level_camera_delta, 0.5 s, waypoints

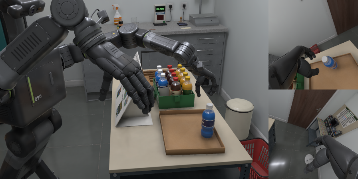R -32 273 521, 0 100 0, 92 0 -39, 96, tips 15 -12 123, 21 106 124, 4 106 125, -13 107 122, -28 104 102. L 295 519 1033, -1 100 1, -96 -1 -29, 40, tips 15 -19 125, 24 -74 126, 7 -74 125, -10 -41 66, -22 -39 59. Base. Camera 731, -2 43 90, 100 4 0

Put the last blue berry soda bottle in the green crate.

R500500500 L516519466500502499499t500500500i500500500m500500500r500500499l500500499 B500500500
